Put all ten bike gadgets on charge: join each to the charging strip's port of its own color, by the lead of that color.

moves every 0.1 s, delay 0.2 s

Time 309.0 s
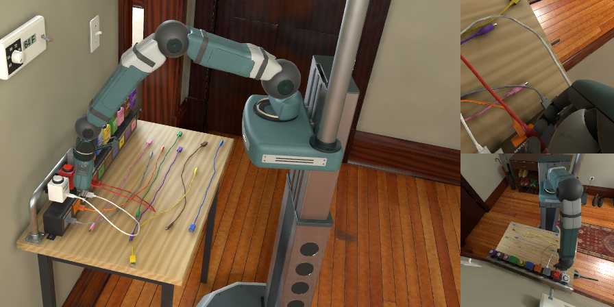C533 R416773599485580558494558418000t519535606i519556608m507545562e482646603

R497497500
R498497499
R497498499t499506497i501494496
R498498499t499507497i501493496
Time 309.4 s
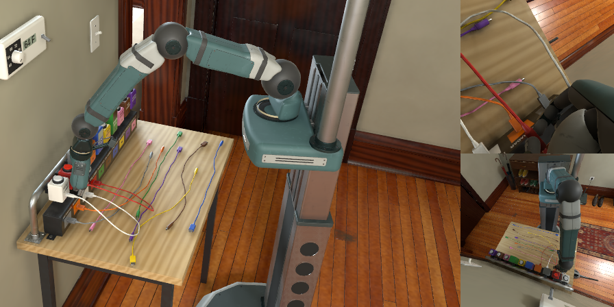C533 R413773599485580558493557418000t519535606i519556608m507545562e482647603

Rt499508496i501492495
Rt499510495i501491495
Ri502490494
Rt499511494
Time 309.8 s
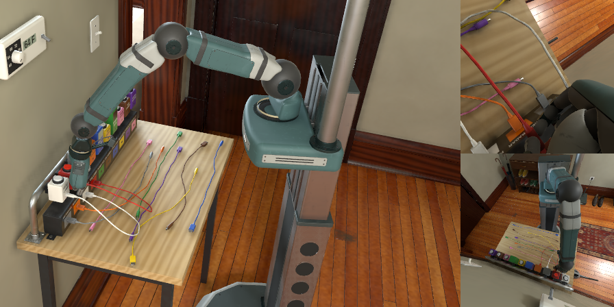C533 R413772599485580558493557418000t520535607i519555608m507545562e482647603

hold
hold
R499499499500498501500t500518489i503484488m500500501
R499499499501496501500t501524484i505479483
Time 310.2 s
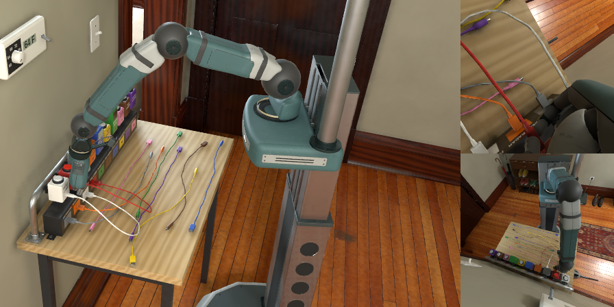C533 R413772599485580558493557418000t520535607i519555608m507545562e482647603

R497499500501495500500t501524483
R494498502t501524483i505477482
R492497503m500500499
R491497503
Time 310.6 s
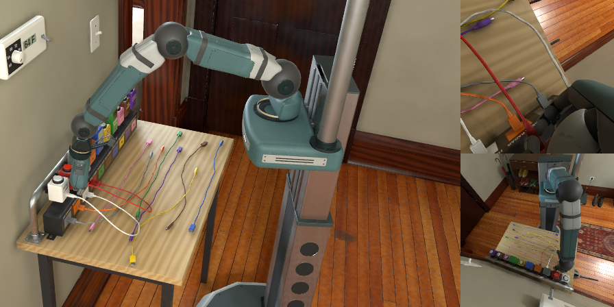C533 R413772599483580558497558419000t520536607i519556608m507545563e481647603

R492497502
R494497502
hold
hold
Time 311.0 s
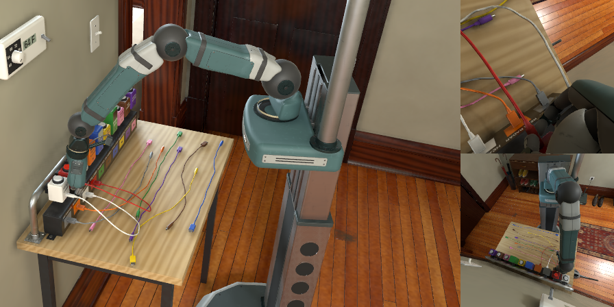C533 R411772600483580558498558419000t521537607i519556608m507545562e481648603

R497497501
R499497500
R502498500500500501500
R503498500
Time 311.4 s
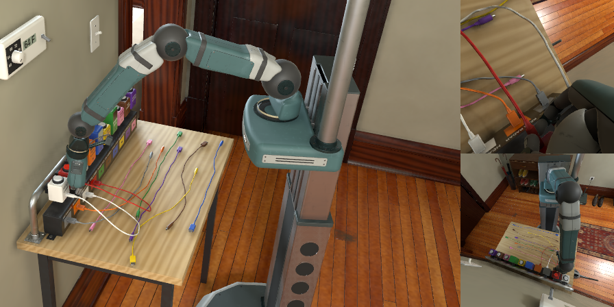C533 R411772600482580558498558419000t521537607i519556608m507545562e481648603

R503498500500500501500
R503498500
hold
hold
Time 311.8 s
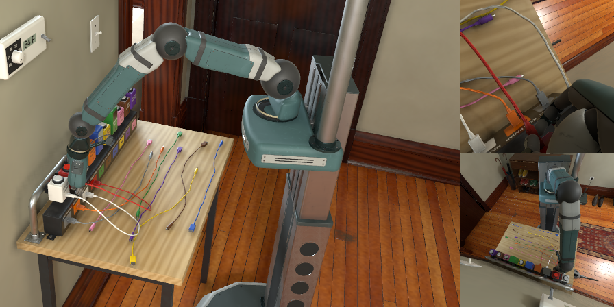C533 R411772600482580558498558419000t521537607i519556609m507545562e481647603

R501499500500499500500
R500499500
R497499501500499501500
R495498502
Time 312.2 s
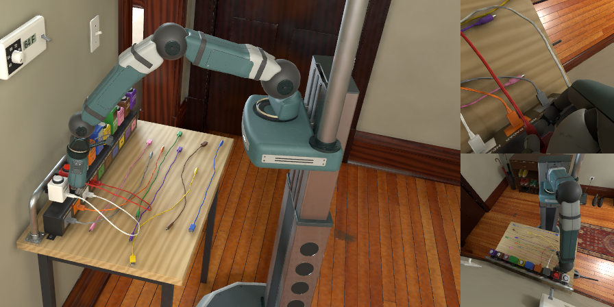C533 R411772600482580558499558419000t521537607i519556609m507545562e481647603

R493498502
R492498503500500501500
hold
hold
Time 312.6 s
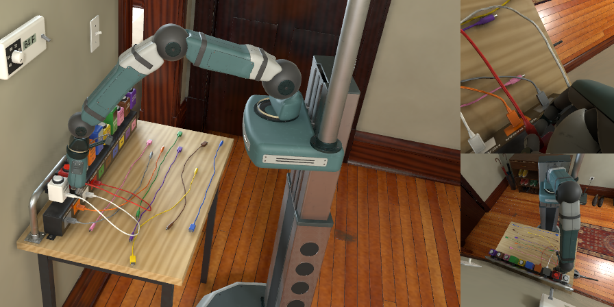C533 R411772600481580558500559419000t522537607i519556609m507545562e481648603

R496498501500500501500
R499498501
R502498500
R504498500500500501500
R504498500
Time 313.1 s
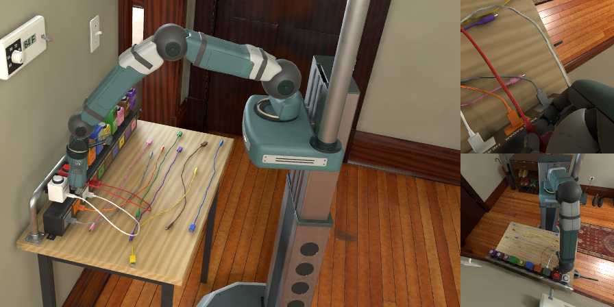C533 R411772600481580558500559419000t522538606i519556609m507545562e481648603

hold
hold
hold
hold
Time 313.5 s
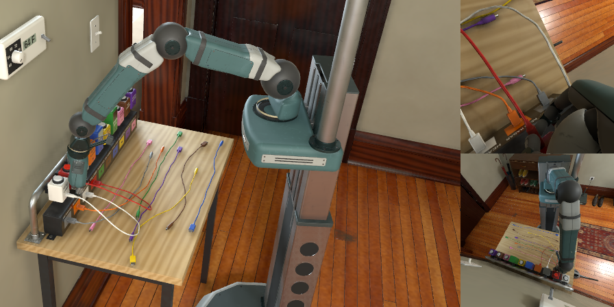C533 R411772600481580557500559419000t520538606i519556609m507545562e481647603

Rt500513492i503487492
Rt500499500i500499500
Rt500498500i500502500
Rt500496500i500504500
Rt499490500i499509499m500499503
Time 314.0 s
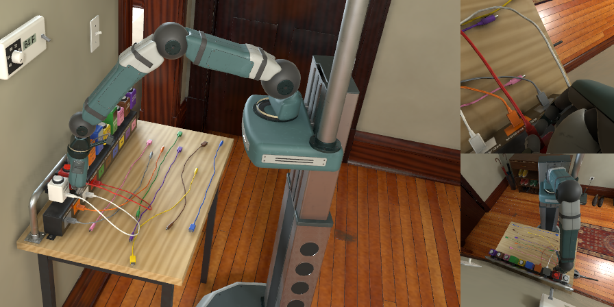C533 R411772600481580557500559419000t520537607i518557609m507545562e481647603

Rt498492500i499509498m500499507
Rt498496500i499505499m500498507
Ri500501500m499500506
Rt499500500i500499500m499500505
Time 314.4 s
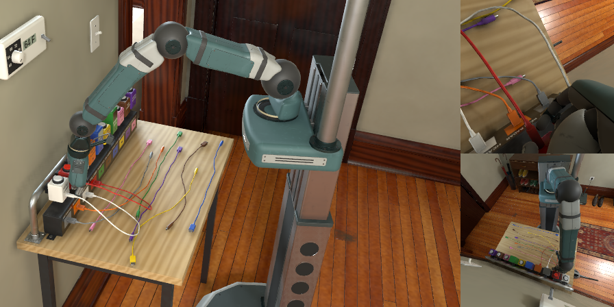C533 R411772600481580557500558419012t519528607i517567608m507543567e481647603

hold
Ri500499500
Rm500501501
R505498499t499500500
R510494497500499500500
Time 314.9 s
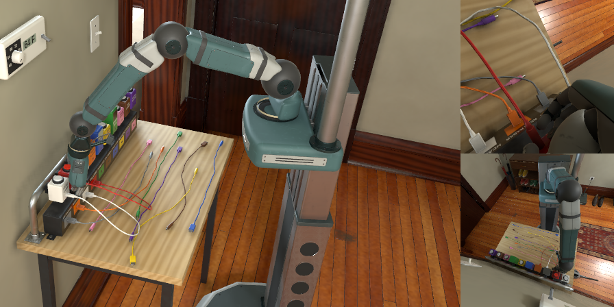C533 R411772600480580557500558419012t518528607i517566608m506543573e481647603

R520488495
R531483493500498500500
R542480490500497500500
R550479488500496500500
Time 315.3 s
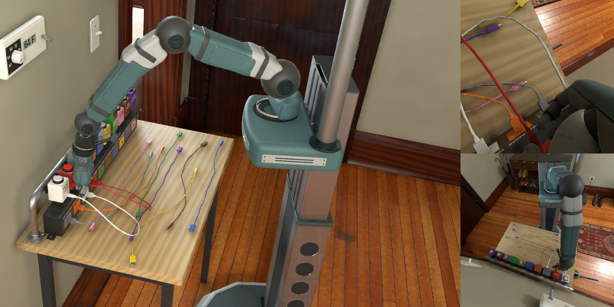C533 R416768599480580557500558419012t517528607i517566608m506544574e483642603

R554482493
R557486502499502501500
R552495519498510504500
R542506540497520507500
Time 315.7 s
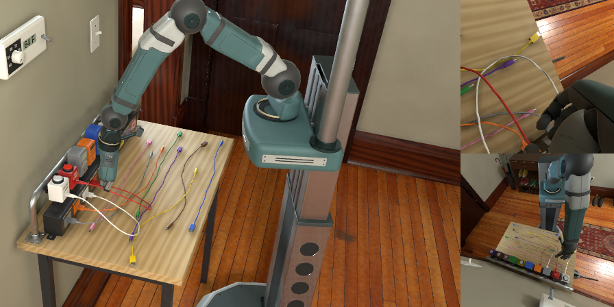C533 R436760596477580556503558419012t517528607i517566608m506544574e492627601

R531515555496527508500
R525518561495531509500
R523516564495532510500
R522513565496533510500
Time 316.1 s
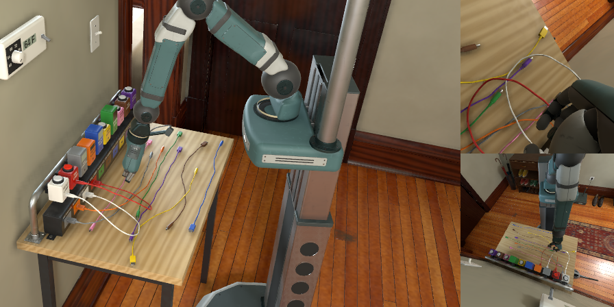C533 R452763614486581557474553419012t517528607i517566608m506544574e496620609

R520509567496533511500
R519507570496533511500
R518508571497532511500
R518511571497532512500
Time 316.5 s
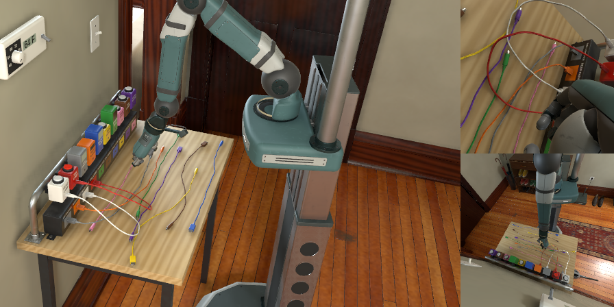C533 R459767639500584555432540438012t517528607i517566608m506544574e494622626

R518516571497531512500
R519520571498530513500
R519524570498529513500
R519528568498527513500
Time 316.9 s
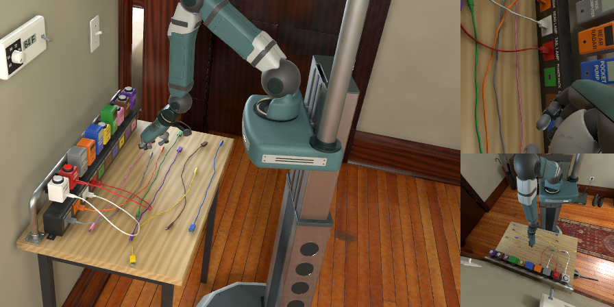C533 R464772661509587549409527469012t517528607i517566608m506544574e495628645

R519529564499525512500
R519528559500522512500
R516523548500517510500
R513517534500511507500
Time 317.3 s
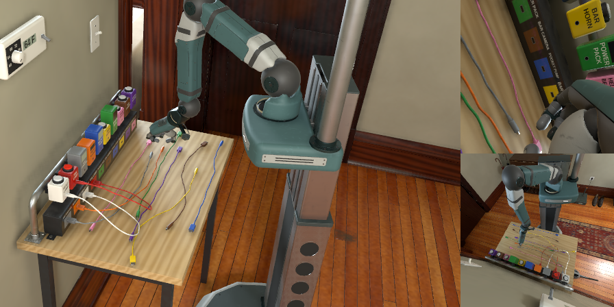C533 R469783688512591541401508511012t517528607i517566608m506544574e497641664

R510510522500506504500
hold
hold
hold
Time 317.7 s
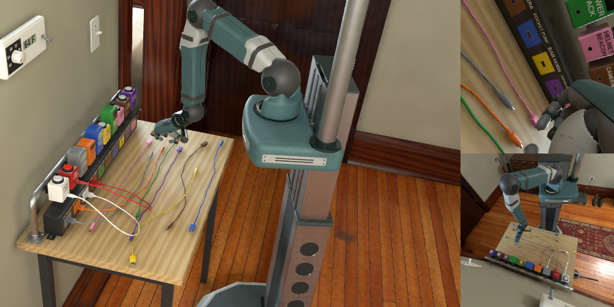C533 R471789698510592539403500526012t517528607i517566608m506544574e500651672

R505504510
R502509515
R499517520501500501500
R496522523
R498524519500500500500
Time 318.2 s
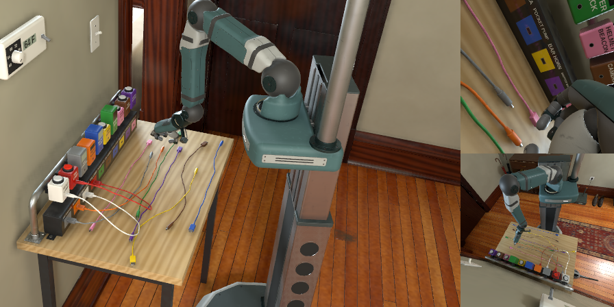C533 R471791700511591539403500526012t517528607i517566608m506544574e500653673

R502523513
R505519508
R506514506
R506509505
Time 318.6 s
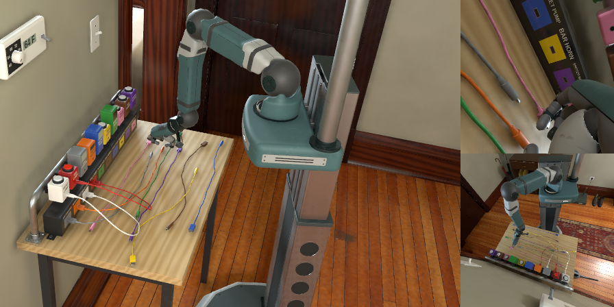C533 R467800706511591539404500526012t517528607i517566608m506544574e499662675

R506506505
R506504504
hold
hold
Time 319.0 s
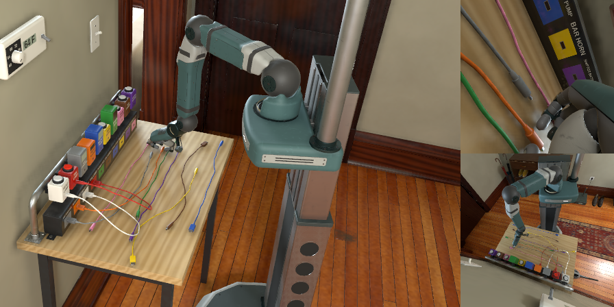C533 R467804706511591540404500526012t517528607i517566608m506544574e499666676

hold
Rt501505500i501495500
R507501505
hold
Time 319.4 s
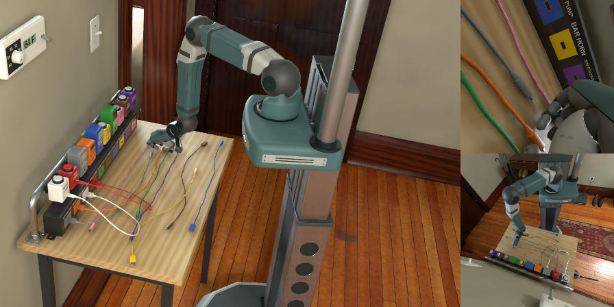C533 R467805706511591540404500526012t517528607i517566608m506544574e499667676

Ri500495500
Rt500502500
Rt500502500i500495501
Rt500503500i500495501
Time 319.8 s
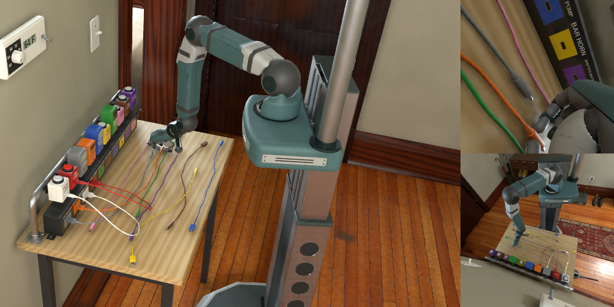C533 R467805706511591540404500526004t518533607i518559608m506544574e499667676

Rt500503500i500495500
Rt500500499i500499499
Rt501502497i501497497m500500498
R507502505t501505497i501495497m500500497
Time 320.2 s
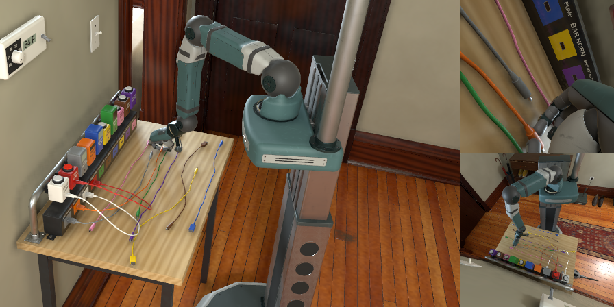C533 R467804706511591540404500526001t517534607i518556609m506544574e499666676

Rm500500497
Rt500505498i501494498m500500497
Rm500500497
Rm500500497
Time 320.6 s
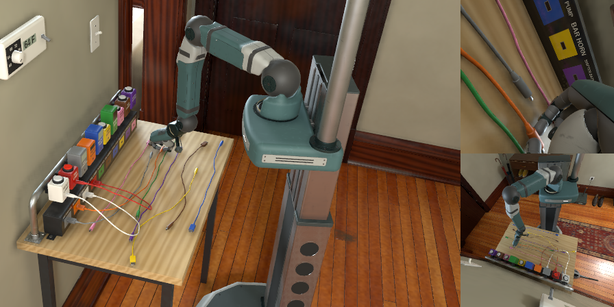C533 R467804706511591540404500526001t518534606i519556608m506544571e499667676

Rt500506498m500500497
hold
Ri501494497m500500497
hold
Rm500500497
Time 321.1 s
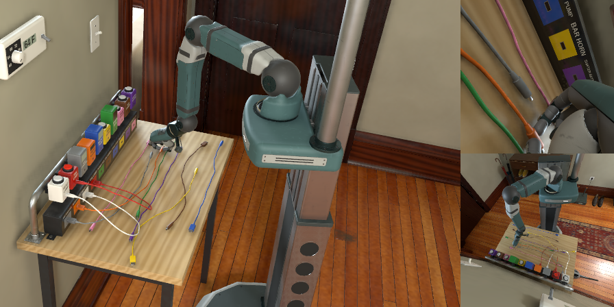C533 R467804706511591540404500526001t518534606i519556608m506544567e499667676

hold
R507498505t501509496i502491495m500501499
R507492504500499500500t501511495i502490494
R509480500501496498500t501510495
R511467494501492495500t500506497i501493496
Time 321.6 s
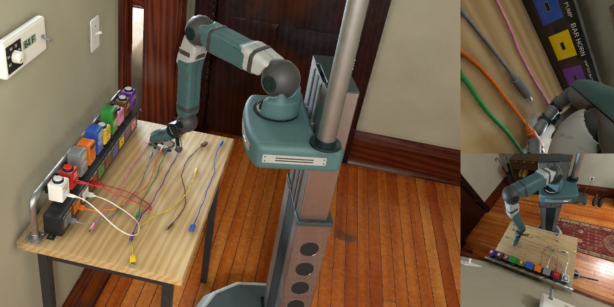C533 R467804706511591540404500526001t518535606i519556608m506545563e499666676

R513458488502489492500t500505498i501494497
R514454486502488491500t500506497i501493496
R515453484502486491500t500507496i501492495
R513454481502485490500t501509496i502491495
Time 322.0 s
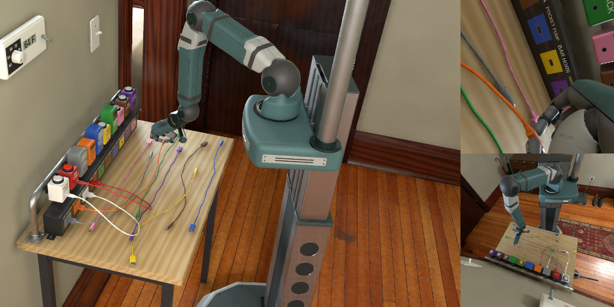C533 R469790701514589544401508515001t518535607i519556608m506545563e500653673

R510458475502483490500t501510495i502490494
R506464469502481490500t501511495i502489494
R501471463502478491500t501511494i503489493
R497478459502477491500
